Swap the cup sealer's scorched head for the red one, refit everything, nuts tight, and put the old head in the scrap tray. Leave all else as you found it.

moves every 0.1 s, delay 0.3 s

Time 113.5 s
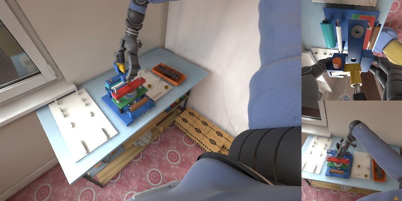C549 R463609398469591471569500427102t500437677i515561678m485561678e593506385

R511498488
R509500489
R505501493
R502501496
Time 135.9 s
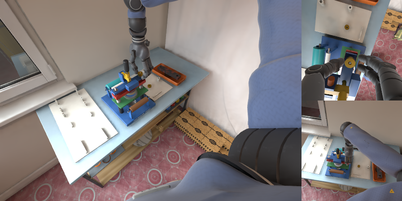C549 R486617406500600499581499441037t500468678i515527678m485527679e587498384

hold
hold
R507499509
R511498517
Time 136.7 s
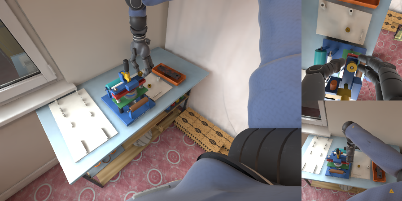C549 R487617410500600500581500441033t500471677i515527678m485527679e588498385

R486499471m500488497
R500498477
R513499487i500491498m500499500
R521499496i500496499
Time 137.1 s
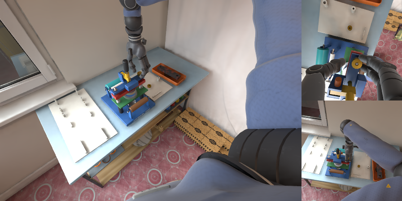C549 R481617407501600500581499441038t500471677i515533679m485531679e581497386

R522499509i500499500
R518499519i500501500
R510500522t500508498e504502500
R499499520t500509498m500501500e495499502
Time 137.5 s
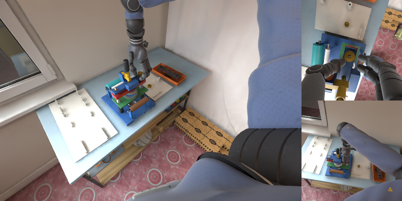C549 R485617402500600500581500441034t500470677i515526678m485526678e587497385

R487497513
R480498504t500501500
R476498487t500499500
R475499472m500493499
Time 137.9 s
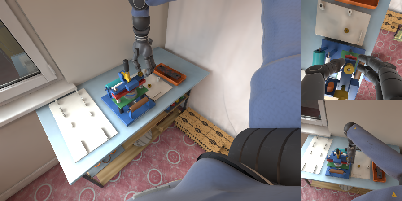C549 R489617410500600499581500441032t500472676i515527678m485526678e589498384

R487499471m500488498
R501499478i500493499m500494499e509500498
R514499487i500491499m500499500
R521499496i500496499
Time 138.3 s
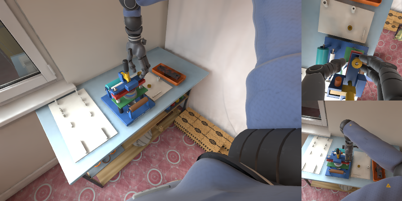C549 R481617407501600500581499441038t500472676i515534679m485531679e581497386

R521499509i500499500
R518498520t500501500
R510499523t500507499
R500499520t500509498i500501500
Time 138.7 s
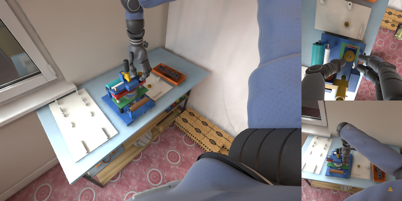C549 R485617401500600500581500441033t500470677i515526678m485526678e587497385

R488499514t500504499e485499504
R480498505t500501500
R475498487t500499500
R475499472
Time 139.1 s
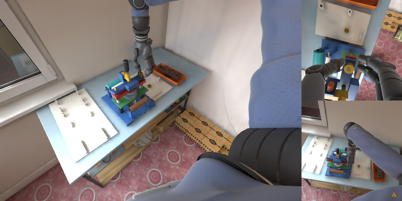C549 R489617409500600499581500441033t500470677i515526678m485526678e589499384

R487499471t500499500m500487497
R500498476i500493499
R513498486i500491499m500499500e518501496
R521498496i500496500
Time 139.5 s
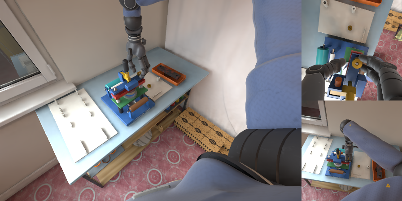C549 R481617407501600500581499441038t500472676i515533679m485531679e581497386

R522499509i500499500
R518499520t500501500i500501500
R511500525t500507499
R501499520t500509498
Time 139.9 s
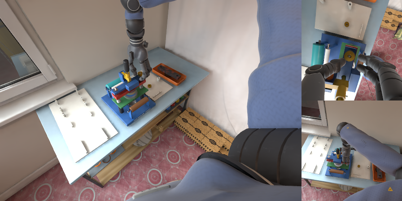C549 R485617401500600500581500441033t500471676i515526678m485526678e587497385

R492498506t500504499
R489498493t500501500
R489498487t500499500e492499502
R490498488e494498501
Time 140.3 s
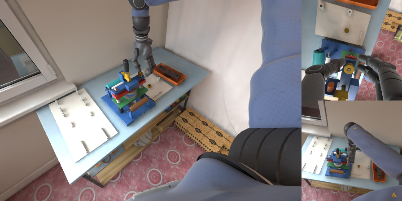C549 R489617410500600499581500441033t500471677i515527678m485526678e589499384

R494499493t500499500e497500501
R498499497
hold
hold
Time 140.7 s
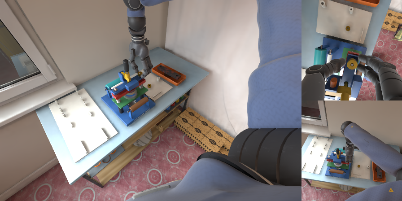C549 R485617407500600500581500441032t500472676i515527678m485526678e586498385

Rt500504500i500495500m500495500
hold
Rt500504500i500495500m500495500
Rt500504500i500495500m500495500
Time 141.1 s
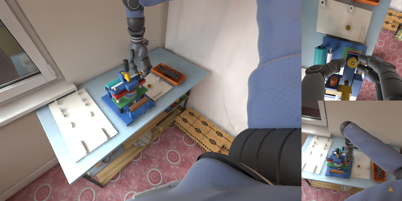C549 R484617407500600500581500441032t500472676i515527678m485526678e585498385

Rt500504501i500495500m500499500
Rt500499501i500495500
Rt500505498i500495498m500494498
Rt500516493i500487495m500485495
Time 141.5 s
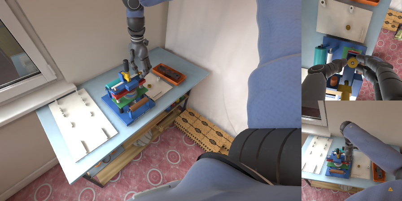C549 R484617407500600500581500441022t500477676i515521678m485522678e585498385

Rt500522490i500483493m500481493
hold
Rt500521491
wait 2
R500498499501503500500
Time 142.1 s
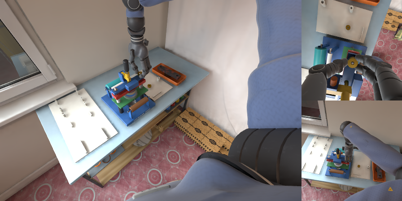C549 R484617407500600500581500441018t500479676i515519678m485520678e585498385

R500498499501506500500
R500498499500509500500
R499498499500511500500t500524490i500482493m500480493
R499498499500513500500t500526487i500480491m500478491
R500498499500515501500t500529486i500478490m500475490
